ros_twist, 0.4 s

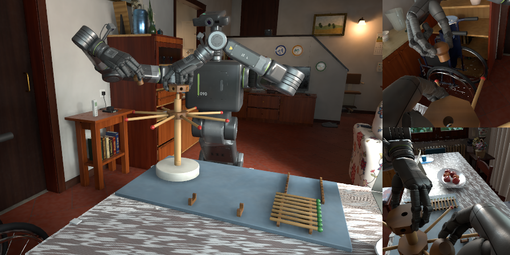R 489 -201 409, -51 40 -76, 53 84 8, 29, tips 15 25 125, 24 70 125, 6 69 125, -10 43 56, -22 42 51. L 423 -62 372, -32 -28 -91, -63 78 -3, 75, tips 15 -4 125, 23 -96 127, 6 -93 125, -10 -43 56, -22 -42 51. Base. Camera 1423 279 476, -93 -27 -24, -28 96 1

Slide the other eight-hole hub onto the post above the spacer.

right_twist: {linear: {x: 0.000, y: 0.000, z: 0.000}, angular: {x: 0.00, y: 0.00, z: 0.00}}
right_gripper: {position: 0.015}
right_thumb: {thumb_x: 0.000, thumb_y: 0.000, thumb_z: 0.000}
right_index: {index_x: 0.000, index_y: 0.000, index_z: 0.000}
right_middle: {middle_x: 0.000, middle_y: 0.000, middle_z: 0.000}
right_ring: {ring_x: 0.000, ring_y: 0.000, ring_z: 0.000}
right_little: {little_x: 0.000, little_y: 0.000, little_z: 0.000}
left_twist: {linear: {x: 0.000, y: 0.000, z: -0.055}, angular: {x: 0.00, y: 0.00, z: 0.00}}
left_gripper: {position: 0.060}
left_thumb: {thumb_x: 0.000, thumb_y: 0.000, thumb_z: 0.000}
left_index: {index_x: 0.000, index_y: 0.000, index_z: 0.000}
left_middle: {middle_x: 0.000, middle_y: 0.000, middle_z: 0.000}
left_ring: {ring_x: 0.000, ring_y: 0.000, ring_z: 0.000}
left_little: {little_x: 0.000, little_y: 0.000, little_z: 0.000}
cmd_vel: {linear: {x: 0.000, y: 0.000}, angular: {z: 0.000}}
